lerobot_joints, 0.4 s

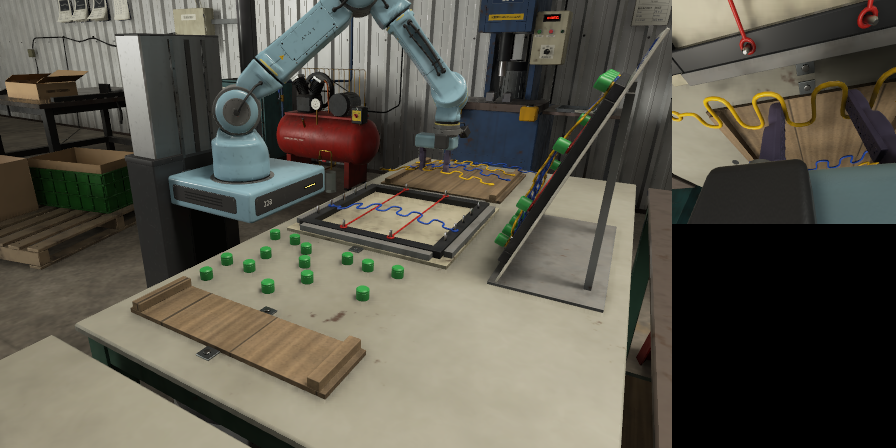R joints -41 43 -14 100 3 45 97, 511 282 78, 0 0 -100, -100 -1 0, 53. Torso joints 546. Base. Camera 908 -875 375, -50 79 -36, 84 53 0
{"j1.pos": -41.3, "j2.pos": 43.3, "j3.pos": -13.6, "j4.pos": 99.7, "j5.pos": 3.4, "j6.pos": 44.8, "j7.pos": 97.0, "grip.pos": 74, "t1.pos": 545.7, "forward.pos": 0.0, "left.pos": 0.0, "turn_left.pos": 0.0}

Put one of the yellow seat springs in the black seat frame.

{"j1.pos": -30.2, "j2.pos": 38.9, "j3.pos": -11.3, "j4.pos": 109.3, "j5.pos": 3.0, "j6.pos": 38.1, "j7.pos": 89.8, "grip.pos": 60, "t1.pos": 546.2, "forward.pos": 0.0, "left.pos": 0.0, "turn_left.pos": 0.0}
